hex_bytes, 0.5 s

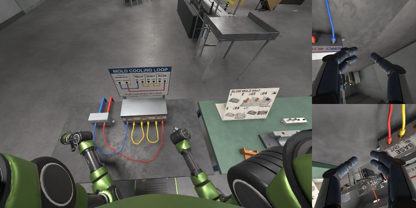R 176 842 334, -7 79 61, -91 -30 28, 30, tips 0 -24 146, 12 23 147, -12 23 147. L -572 765 274, -50 75 44, -85 -33 -40, 30, tips 0 24 145, 12 -23 147, -12 -23 147. Base. Camera 977, 0 82 57, 100 0 0

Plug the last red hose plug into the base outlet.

7FC7547817F87A4851C378008008008008008008008008008028007FB800800800C30800800800800800800800800800800800800
